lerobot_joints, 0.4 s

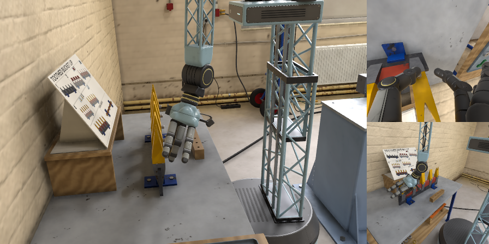R joints -59 68 -3 110 10 -26 -42, 460 536 156, 35 33 -88, -7 94 33, 31, tips 0 -29 176, 30 124 157, 0 26 178, -30 124 157. Torso joints 829. Camera 424 1503 660, -1 -93 -37, -100 2 -4
{"j1.pos": -58.6, "j2.pos": 67.8, "j3.pos": -3.1, "j4.pos": 110.3, "j5.pos": 9.9, "j6.pos": -26.3, "j7.pos": -42.0, "grip.pos": 20, "thumb_x.pos": 0.0, "thumb_y.pos": -28.7, "thumb_z.pos": 176.4, "index_x.pos": 30.3, "index_y.pos": 123.9, "index_z.pos": 157.4, "middle_x.pos": 0.0, "middle_y.pos": 25.6, "middle_z.pos": 178.1, "ring_x.pos": -30.3, "ring_y.pos": 124.4, "ring_z.pos": 157.2, "t1.pos": 829.4}

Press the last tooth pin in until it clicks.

{"j1.pos": -64.2, "j2.pos": 67.6, "j3.pos": -2.7, "j4.pos": 115.3, "j5.pos": 14.3, "j6.pos": -31.0, "j7.pos": -41.0, "grip.pos": 40, "thumb_x.pos": 0.0, "thumb_y.pos": -44.0, "thumb_z.pos": 175.5, "index_x.pos": 30.3, "index_y.pos": 124.2, "index_z.pos": 157.1, "middle_x.pos": 0.0, "middle_y.pos": 39.9, "middle_z.pos": 178.1, "ring_x.pos": -30.3, "ring_y.pos": 124.4, "ring_z.pos": 157.8, "t1.pos": 829.4}
